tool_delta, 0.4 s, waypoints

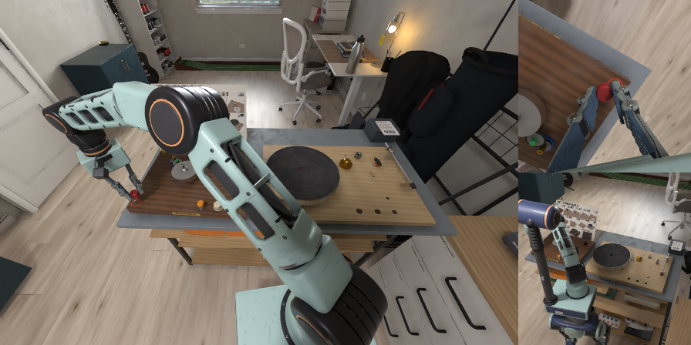R -417 520 387, 1 100 0, -74 1 -67, 25. Base. Camera 641, 0 74 67, 100 0 0

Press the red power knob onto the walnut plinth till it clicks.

R484516523499499497490
